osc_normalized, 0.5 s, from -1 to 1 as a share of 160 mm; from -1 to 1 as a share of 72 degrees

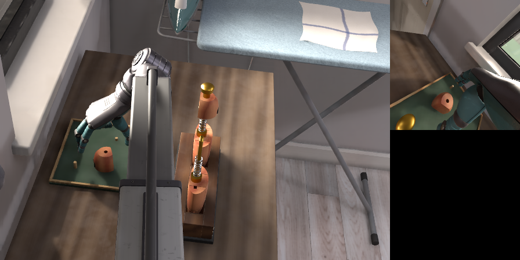R 746 257 82, -1 0 -100, -43 90 0, 93, tips 15 -9 122, 23 103 119, 5 102 123, -8 31 78, -18 32 70. Base. Camera -167 -30 1053, 72 6 -69, 17 -98 9

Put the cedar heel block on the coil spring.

[-0.010, 0.014, -0.129, 0.000, 0.000, 0.000, -0.64, 0.000, 0.074, 0.000, -0.002, -0.066, 0.025, 0.002, -0.102, -0.001, 0.000, 0.000, 0.000, 0.000, 0.000, 0.000, 0.000, 0.000, 0.000]
